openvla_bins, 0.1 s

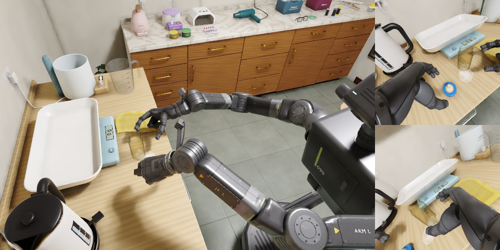R -154 26 923, -45 85 -28, -87 -35 36, 82, tips 15 -2 124, 24 95 125, 6 95 125, -10 40 66, -22 39 59. L -104 149 787, -3 39 92, 100 -7 6, 72, tips 15 -3 125, 24 -90 125, 6 -90 125, -10 -40 66, -21 -39 60. Camera 1618, 0 -71 -70

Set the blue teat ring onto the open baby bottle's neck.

126 131 127 128 128 128 217 128 128 128 128 128 128 128 128 128 128 128 128 128 128 128 128 130 132 128 128 128 192 128 128 128 128 128 128 128 128 128 128 128 128 128 128 128
